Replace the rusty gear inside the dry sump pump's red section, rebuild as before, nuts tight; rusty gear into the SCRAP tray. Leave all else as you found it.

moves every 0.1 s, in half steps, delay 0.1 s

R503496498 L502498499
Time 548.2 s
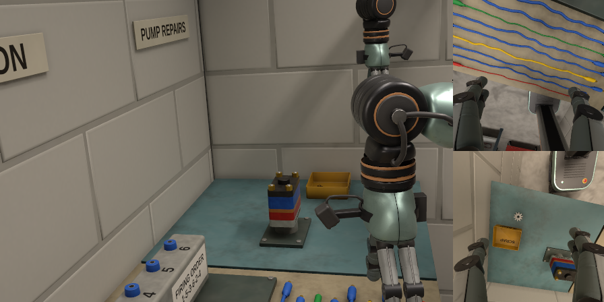C515 R585564579500600500498500400126t500425646i512574647m488574647e646455592 L540587399500600500502500600126t500575645i512426647m488426647e619536396

B503499506
B511498521
L500500497 B521496539
B529495551
B531495554
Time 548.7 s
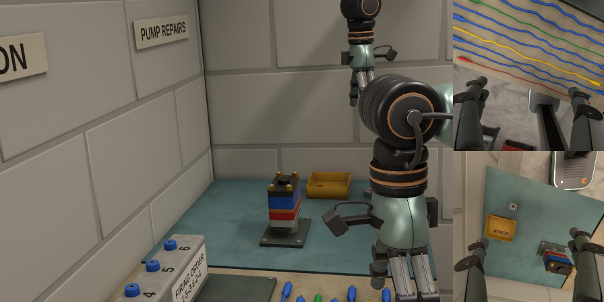C515 R570563573499600500506500400126t500425646i512574647m488574647e632454591 L540586389500600500494500600126t500575645i512426647m488426647e618536394

B527496548
B519497534
B508499515
hold
hold
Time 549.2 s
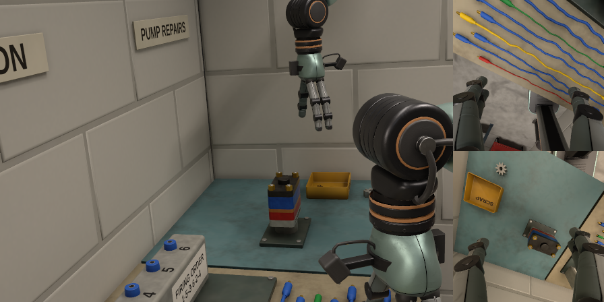C515 R543564559501600500518500402126t500425646i512574647m488574647e601455585 L537588373501600500482500598126t500575645i512426647m488426647e616537388

hold
hold
hold
hold
hold
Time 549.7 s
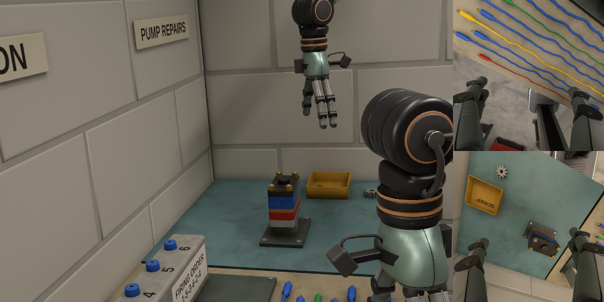C515 R545564560500600500518500402126t500425646i512574647m488574647e601454585 L538587374501600500482500598126t500575645i512426647m488426647e616536388

hold
hold
hold
R500496500
R499496503501504502500
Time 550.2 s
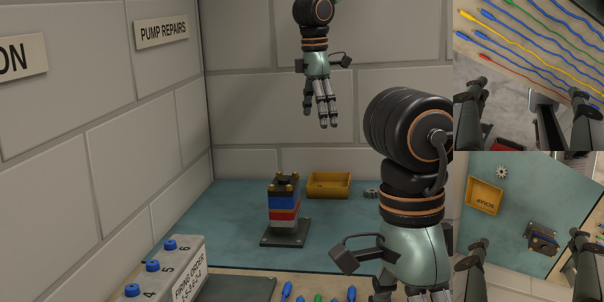C515 R546563560500600500518500402126t500425646i512574647m488574647e602454585 L538587374500600500482500598126t500575645i512426647m488426647e616536388

R500496509501508502500
R499494513502514504500
R497492519502518506500
R494492522502522506500
R493494525502526506500
